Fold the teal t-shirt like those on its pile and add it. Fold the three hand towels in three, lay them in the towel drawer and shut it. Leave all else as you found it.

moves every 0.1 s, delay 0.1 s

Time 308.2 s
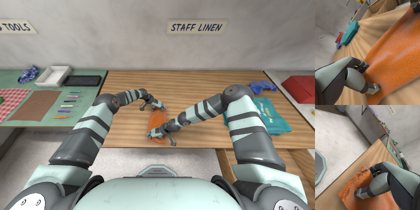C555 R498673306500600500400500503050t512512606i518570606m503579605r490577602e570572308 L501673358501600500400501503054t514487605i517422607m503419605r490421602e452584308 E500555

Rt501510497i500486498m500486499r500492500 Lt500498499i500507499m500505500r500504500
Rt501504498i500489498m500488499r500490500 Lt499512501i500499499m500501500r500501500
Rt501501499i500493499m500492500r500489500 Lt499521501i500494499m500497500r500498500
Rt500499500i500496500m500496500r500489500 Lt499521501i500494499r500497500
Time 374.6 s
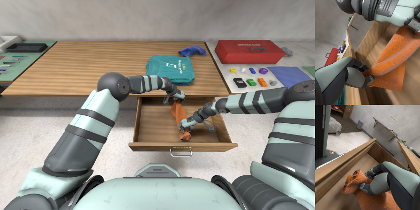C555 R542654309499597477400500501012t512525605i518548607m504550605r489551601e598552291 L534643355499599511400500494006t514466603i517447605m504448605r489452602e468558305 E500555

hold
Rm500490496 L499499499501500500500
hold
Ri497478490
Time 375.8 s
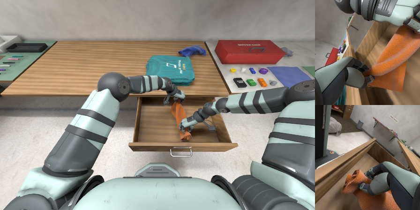C555 R543654309500597477400500500012t513525605i520548607m504550606r489551601e598552291 L534642355499599512400500494006t514466603i517447605m504448605r489452602e468557305 E500555

hold
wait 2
R500500499 L499499499500500499500
R503501499 L501500500500500495500
R507501499 L504502500501500490500
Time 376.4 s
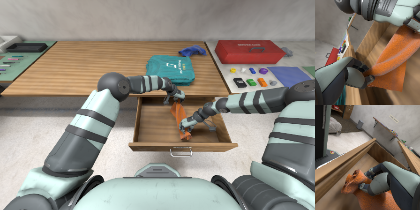C555 R543654309500597477400500500012t513525605i520548607m504550606r489551601e598552291 L534642355500599512400500494006t514466603i517447605m504448605r489452602e468557305 E500555

R508502499 L505504500501500488500
R508502499 L505504499500500487500m500509496
R508502499 L505503500501500487500
R508502499 L505503500501500488500
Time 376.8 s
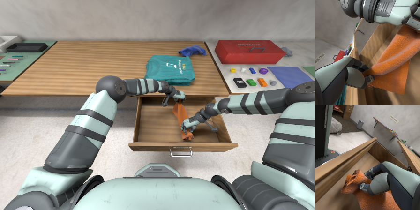C555 R547655309500597477400500500012t513525605i520548607m504550606r489551601e600552290 L538644355518598512402519494005t514465602i517447605m503448605r489452602e462565307 E500555

R508502499 L505504500501500488500
R508502499 L505504499500500487500
R508502499 L506504499500500487500
R508502499 L506504500501501487500
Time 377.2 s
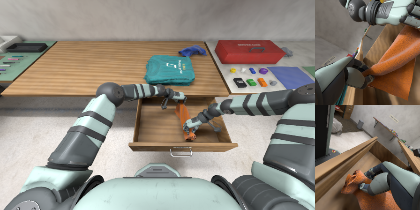C555 R550656309500597477400500500012t513525605i520548607m504550606r489551601e601553289 L541646356533594513406534494005t514465602i517447606m503448605r489452602e460571308 E500555

R508502499e505505497 L506504500501500487500
R508502499e505505497 L505505499501500488500t502479489
R508502499 L506504499501500488500
R508502499 L506504499500500487500
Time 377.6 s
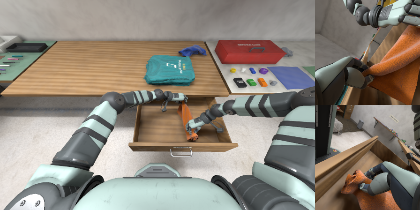C555 R554657309500597477400500500012t513525605i520548607m504550606r489551601e603554288 L544648356550586514414550495005t514464602i517446606m503448605r489452602e458583307 E500555

R507502499 L506504499500500487500
R507502499 L505504499501500488500
R505501499 L502502499
L500500499500500497500
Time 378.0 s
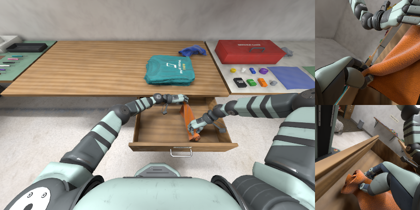C555 R557658309500597477400500500012t513525605i520548607m504550606r489551601e604555287 L548650356564576514424565496004t514464601i517446606m503447606r489452603e461598303 E500555

R499499499 L499498499t502480490
hold
hold
hold
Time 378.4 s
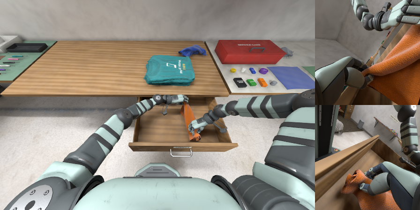C555 R558659309500597477400500500012t513525605i520548607m504550606r489551601e604555287 L548650357566574514426567496004t514464601i517446606m503447606r489452603e462601301 E500555

hold
hold
hold
hold
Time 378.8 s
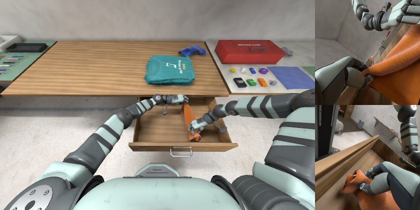C555 R558659309500597477400500500012t513525605i520548607m504550606r489551601e604555287 L548650357566574514426567496004t514464601i517446606m503447606r489452603e462601301 E500555

hold
hold
hold
R493501499 L492500498
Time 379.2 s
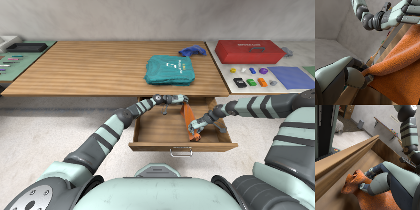C555 R558659309500597477400500500012t513525605i520548607m504550606r489551601e604555287 L548650357566574514426567496004t514464601i517446606m503447606r489452603e462601301 E500555

R487502499 L485501498
R484502499 L482502498
R484502499 L483502498
R485503498 L484503498
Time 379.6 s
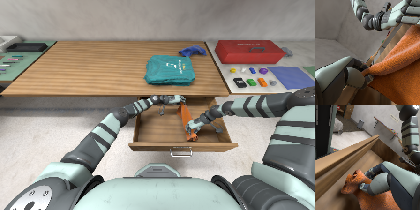C555 R552660309500597477400500500012t513525605i520548607m504550606r489551601e602556290 L542652356566574514426567495004t514464601i517446606m503447606r489452603e457600303 E500555

R486503499 L484502498
R485502499 L483502498
R484502499 L482502498
R485503499 L483503498500500501500
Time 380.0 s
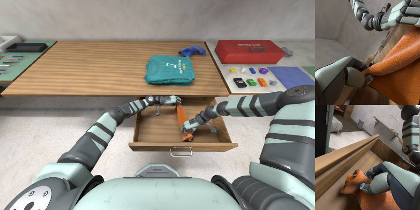C555 R547661309500597477400500500012t513525605i520548607m504550606r489551601e600557292 L536653356566574514426567496004t514464601i517446606m503447606r489452603e453599303 E500555

R485503499 L485504499500500503500
R485504499 L486505499500500504500
R485503499 L485505499500500504500
R485503500 L485504499500500504500
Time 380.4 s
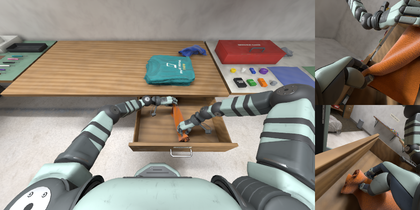C555 R540663309500597477400500500012t513525605i520548607m504550606r489551601e595559295 L528656356562577514422563496004t514464601i517446606m503447606r489452603e448597305 E500555

R485503500 L485505499500500504500
R485504499 L485505499500500504500
R485504499 L486505498500500504500
R486503499 L486505499500500505500
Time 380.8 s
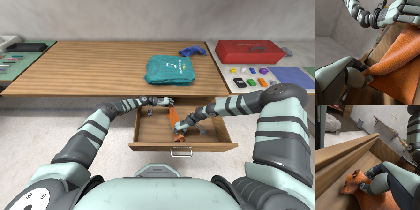C555 R534665309500597477400500500012t513525605i520548607m504550606r489551601e592561298 L522659356557581513419558496005t514464602i517446606m503447605r489452603e445594305 E500555

R487503499 L487505499500500506500
R488503500 L488505499500500507500e494493502
R488503500 L487506499499499507500
R488503499 L487505500499499507500
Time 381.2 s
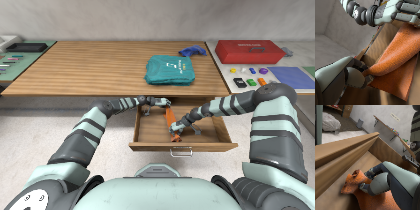C555 R528667309500597477400500500012t513525605i520548607m504550606r489551601e588563300 L517662357549586513413550495005t514464602i517446606m503447605r489452603e442591306 E500555

R487503499 L487506500500500507500
R487502500 L488505500500500507500
R488502499 L488505499500500507500
R493502499 L493502499
